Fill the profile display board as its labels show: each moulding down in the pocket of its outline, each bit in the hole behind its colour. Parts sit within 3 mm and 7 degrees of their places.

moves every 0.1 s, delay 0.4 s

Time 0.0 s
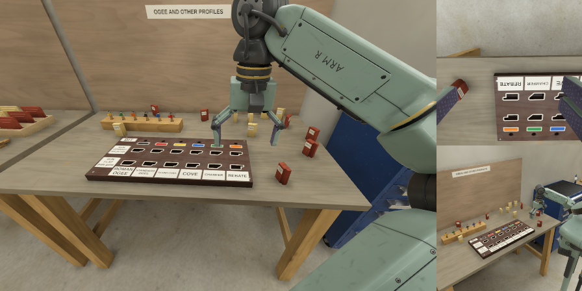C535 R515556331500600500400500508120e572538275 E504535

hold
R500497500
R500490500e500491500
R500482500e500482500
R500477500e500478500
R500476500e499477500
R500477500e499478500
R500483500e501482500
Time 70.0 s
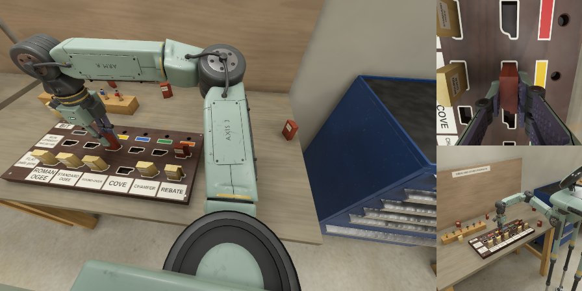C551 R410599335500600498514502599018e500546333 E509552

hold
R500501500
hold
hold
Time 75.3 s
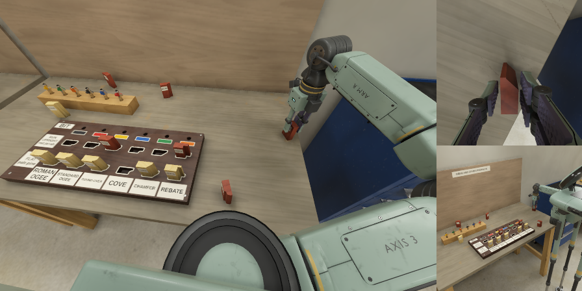C551 R565604353500600500597500524025e587556266 E509552

hold
R498487500500497500500
R495473499500493500500
R486465497500483500500
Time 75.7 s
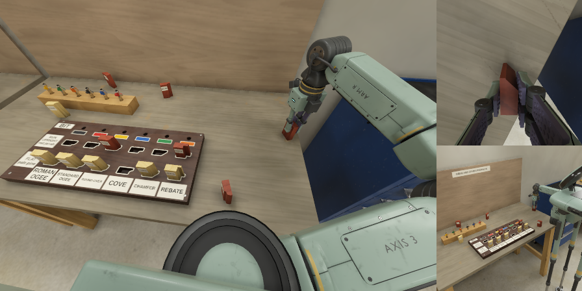C551 R565604353500600500597500524018e587557266 E509552

R477462495500472500500e493479503
R470469494500464500500e492477503
R467477493500459500500
R465484493499457500500
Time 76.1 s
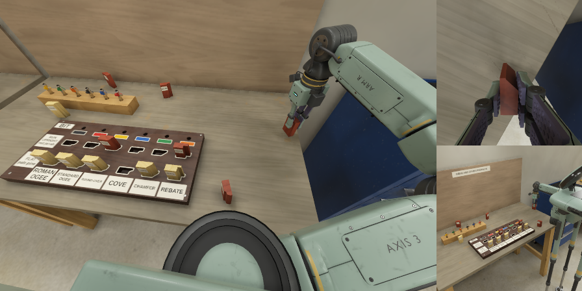C551 R563596352500600500595500532018e586554267 E509552

R464490492499458500500
R463493492499459500500e495493509
R463494493500459500500e493489509
R462496493500459500500e495499514
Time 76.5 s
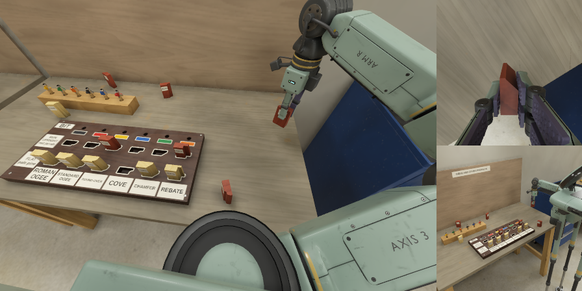C551 R550584350501600501563499578018e584546268 E509552

R463499492499458500500e496507519
R463500492499458500500e493498516
R462500492499458501500e491493515
R462500492499459500500
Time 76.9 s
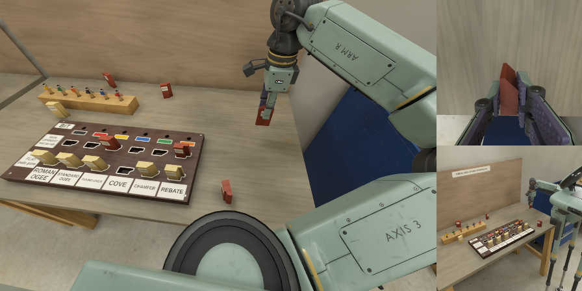C551 R534581347501600501504499600018e582544273 E509552

R462500492500458500500
R463500493500459500500e489504525
R462500492499458500500e486494521
R462500492499458500500e484496523
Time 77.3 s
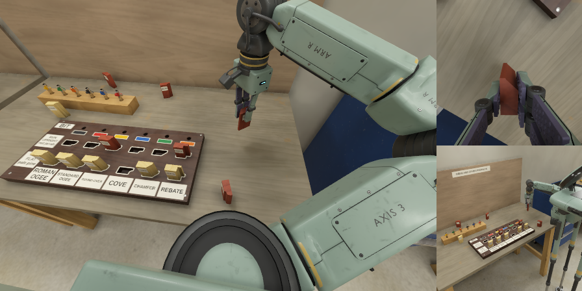C551 R517580343501600500443500582018e579544280 E509552

R462501492500459500500e483505528
R461501493500458501500e480508531
R462500492499457500500e479496524
R462500492499457500500e477493522
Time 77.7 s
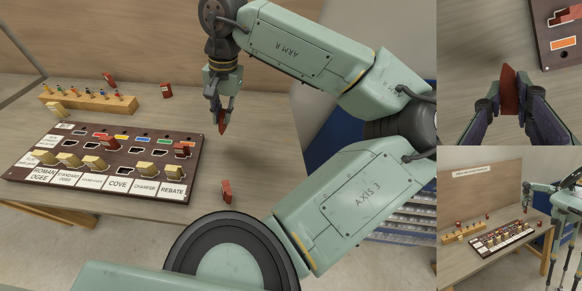C551 R500581340501600501405501532018e573544291 E509552

R463500492500459500500
R461500492500458500500
R461500492500458500500
R461501492500459500500
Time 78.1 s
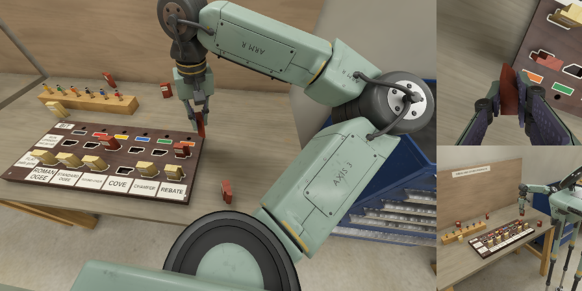C551 R483581336501600500405501469018e565544303 E509552

R461503492500461500500
R461512492499467500500e466509523
R464520493500475500500
R478525496500486500500
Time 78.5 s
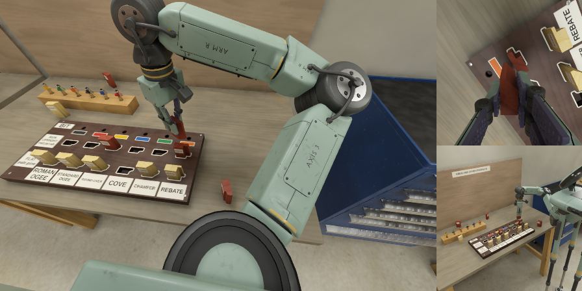C551 R466581333501600501443501418018e552547316 E509552

R491527498500494501500
R498520500
R500512500
hold
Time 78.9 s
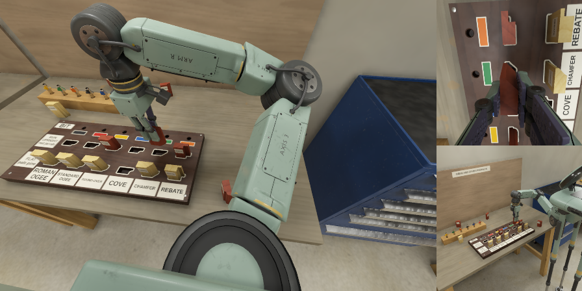C551 R450587330501600501485501401018e537551326 E509552

hold
hold
R500501500
R500504500
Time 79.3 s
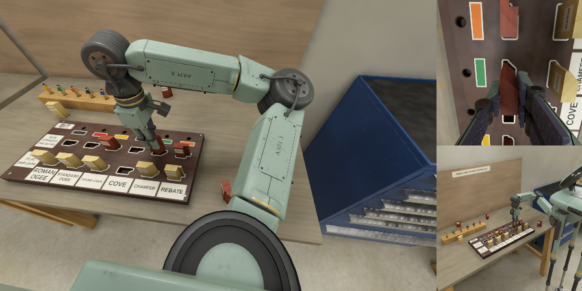C551 R449595329500600501487501401018e536556328 E509552

R500505500
R500505500
R500505500
R501505500
R501505500
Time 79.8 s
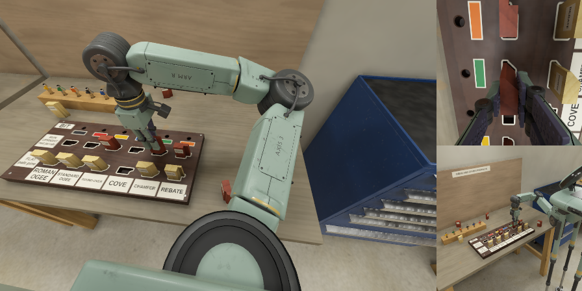C551 R449596329500600501487501401018e536556328 E509552

R500505500
R500505500
R500505500
R500505500
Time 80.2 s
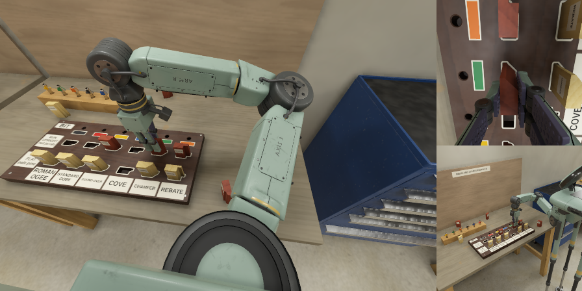C551 R449598329500600501487501401018e537558329 E509552

R500505500
R500504500
hold
hold
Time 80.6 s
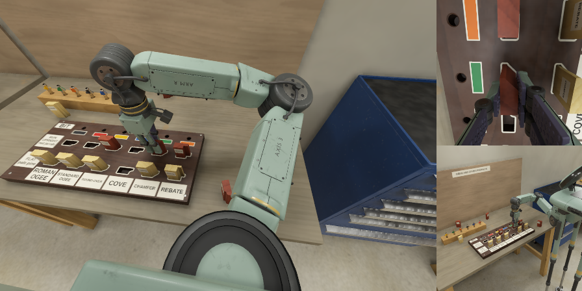C551 R449600329500600501487501401018e537559329 E509552

R500500500
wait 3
R500500500500500500510
R500500500500500500509
hold
hold
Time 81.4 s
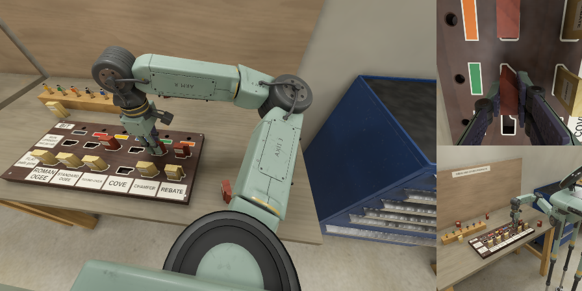C551 R449601329500600501487501401018e537559329 E509552

R500495500500500500506
R499483500
R499473500
R501468501
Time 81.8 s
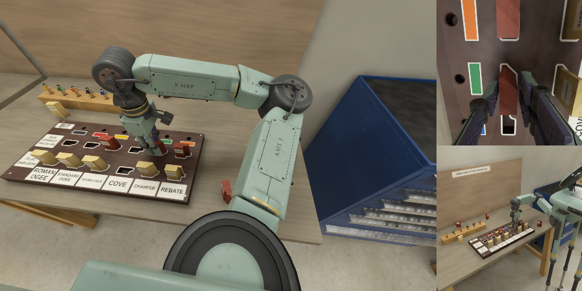C551 R449601329500600501487501401027e537559329 E509552

R508472505500502500500
R522483513500507500500
R535493522500516500500
R545498529500528500500e539488474
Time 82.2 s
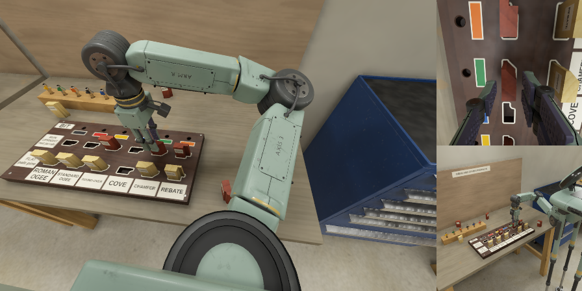C551 R449593330500600501487501401033e536556328 E509552

R549500531500537500500e540479467
R551500532500542500500e536484468
R549500531500542500500
R549500532500542500500
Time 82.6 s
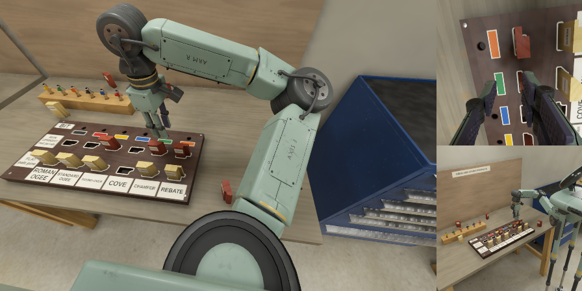C551 R460586336500600501470501405033e543553324 E509552

R548500531500541500500
R548499531501542499500
R550499532501543499500
R549500531501542500500
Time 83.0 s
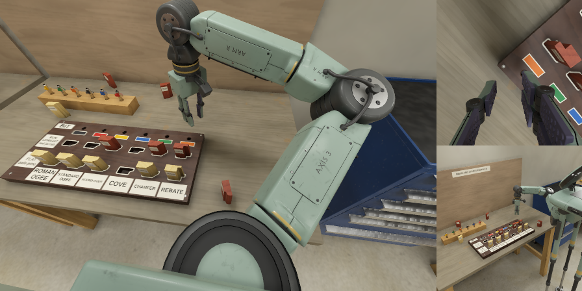C551 R482587350500600500419500441033e559547311 E509552

R548500531501541500500
R548500531500542500500
R549500532500543499500
R549501532501542499500
